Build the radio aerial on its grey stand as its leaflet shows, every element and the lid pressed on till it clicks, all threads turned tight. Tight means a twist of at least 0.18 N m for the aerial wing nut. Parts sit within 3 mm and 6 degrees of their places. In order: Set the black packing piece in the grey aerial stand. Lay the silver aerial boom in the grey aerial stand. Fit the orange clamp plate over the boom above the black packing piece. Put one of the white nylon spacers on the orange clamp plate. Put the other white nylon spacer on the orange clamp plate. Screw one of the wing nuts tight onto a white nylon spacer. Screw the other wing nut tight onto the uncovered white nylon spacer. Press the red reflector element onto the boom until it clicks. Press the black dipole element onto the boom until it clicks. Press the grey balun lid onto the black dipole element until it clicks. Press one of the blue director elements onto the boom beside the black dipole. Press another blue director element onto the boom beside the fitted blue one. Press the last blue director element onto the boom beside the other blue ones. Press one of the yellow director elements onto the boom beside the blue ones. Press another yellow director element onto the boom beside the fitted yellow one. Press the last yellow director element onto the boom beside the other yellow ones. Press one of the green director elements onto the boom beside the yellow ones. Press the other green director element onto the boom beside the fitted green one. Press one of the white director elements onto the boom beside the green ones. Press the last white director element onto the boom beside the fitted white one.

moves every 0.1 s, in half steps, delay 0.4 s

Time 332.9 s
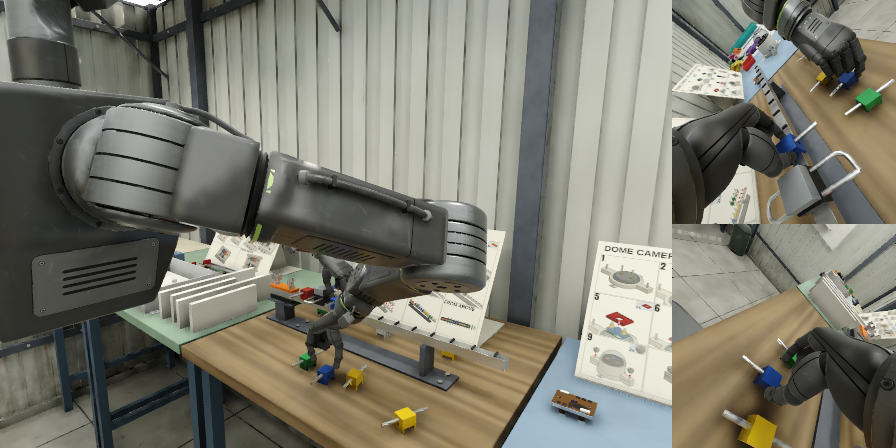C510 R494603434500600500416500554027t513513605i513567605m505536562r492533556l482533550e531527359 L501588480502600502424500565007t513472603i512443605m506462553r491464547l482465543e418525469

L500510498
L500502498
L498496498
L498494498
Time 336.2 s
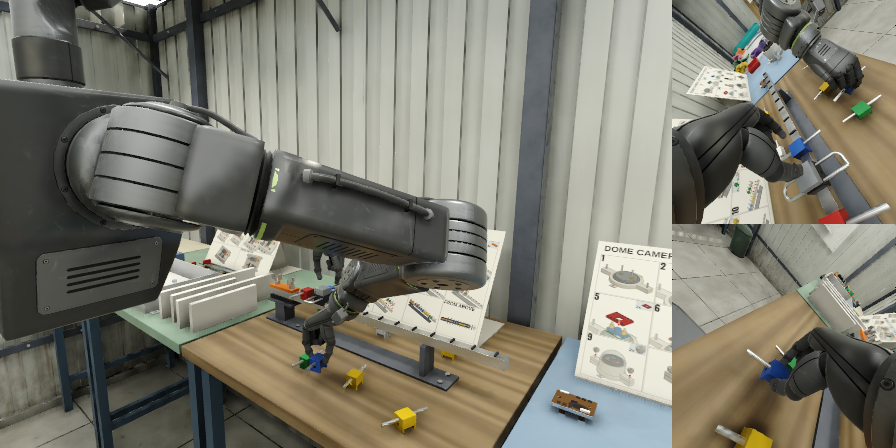C510 R488599436500600500414500552009t512524604i514555605m506536555r492533551l483533546e531524363 L492572482501600502422499562027t512488604i512434605m505464562r492466555l482467549e402513479

R375416515500484502500e463458574 L362448543498488502500
R379418513500484500500e457460573 L357468545498488502500
R385422514500484500500r499501499l500501500e451466570 L353484546498488502500
R400432512500486500500e452466563 L353494546498486502500
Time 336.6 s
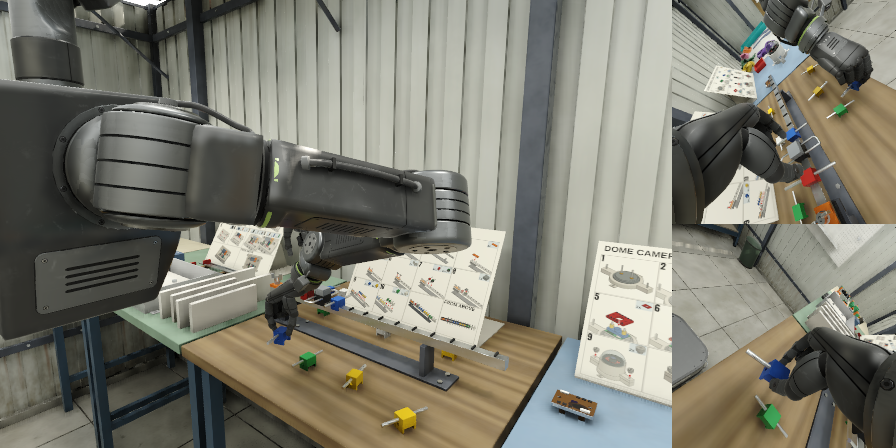C510 R467585439500600500410500543009t513524604i514555605m506537553r492534549l482534544e527516374 L472557489501600502418500557027t512488604i512434605m505464562r492466555l482467549e380505482

R418444508500488502500 L353498546500486502500
R441458505 L353506546500486502500
R460470501500494502500 L353512546500488502500
R478482499 L355524544500488502500
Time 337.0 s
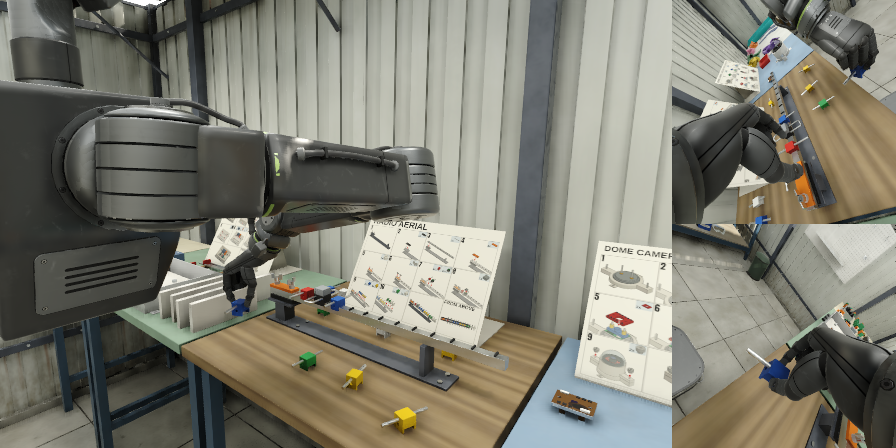C510 R446571442501600500406501534010t514525604i514556605m506537553r492535547l482535543e519508387 L447552498501600501414500551027t512488604i512434605m505464562r492466555l482467550e359503479

L359534545500488502500
R498498498 L364544541500488502500
L372546540498488502500
L389542534500490502500
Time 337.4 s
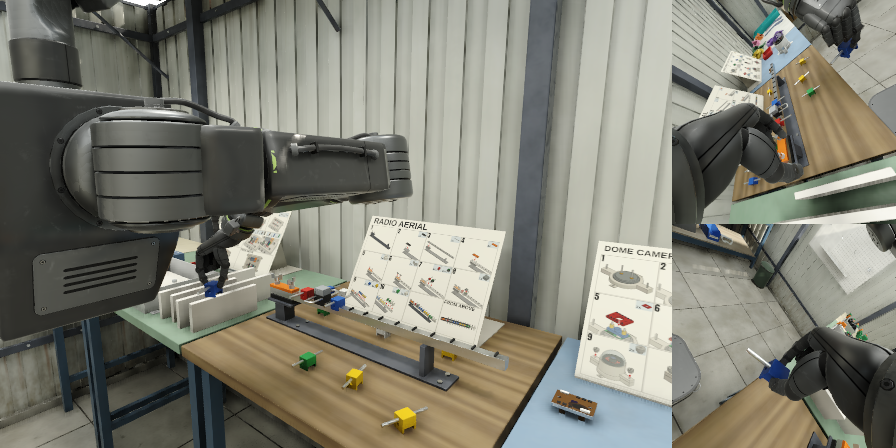C510 R436564443500600499405500530010t514525604i514556605m506537553r491535547l482535543e514506392 L422554506501600501410500544027t512488604i512434605m505464562r492466555l482467550e343505471

L408534527500492502500
L433524520500494502500
L454516512
L475508505
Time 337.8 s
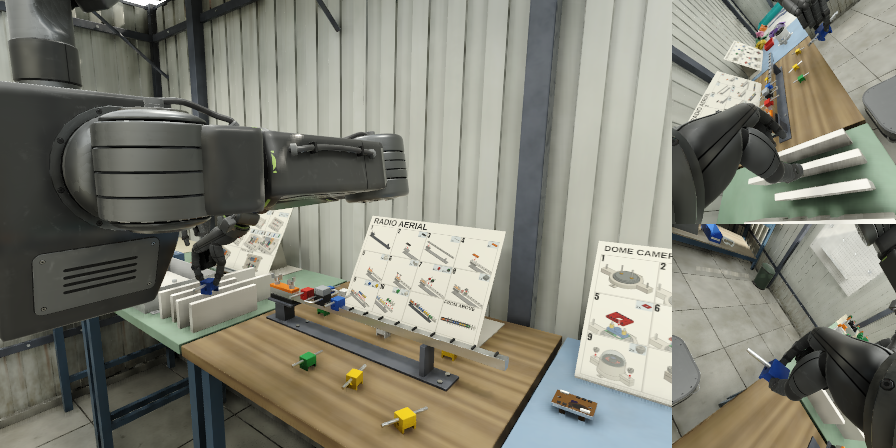C510 R435563444500600499404500529010t514525604i514556605m506537553r491535547l482535543e514506392 L399561514500600500407501537027t512488604i512434605m505464562r492466555l482467550e334506466

L490502499502498500500
L496500498
hold
hold
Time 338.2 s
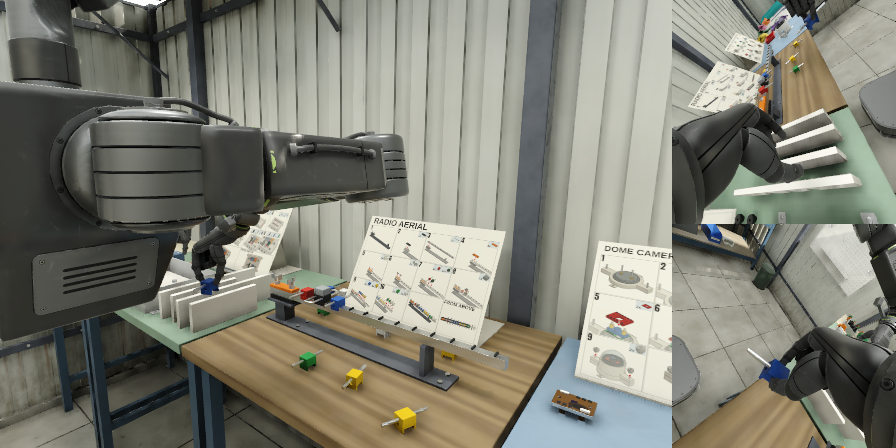C510 R435563444500600499404500529010t514525604i514556605m506537553r491535547l482535543e514506392 L387566518500600499406500534027t512488604i512434605m505464562r492466555l482467550e333507465

hold
hold
L502496496
R502498496 L503496494
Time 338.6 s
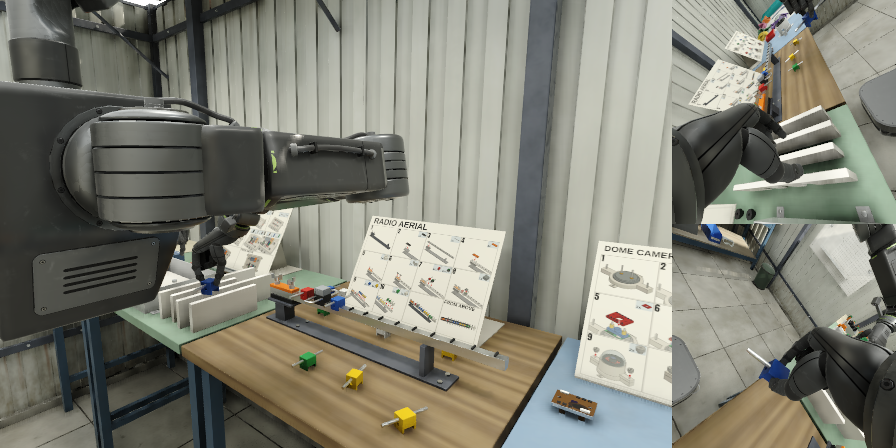C510 R435563444500600499404500529010t514525604i514556605m506537553r491535547l482535543e514506392 L386566518500600500406500533027t512488604i512434605m505464562r492466555l482467550e332507464

hold
hold
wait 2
B505501495
B514503487
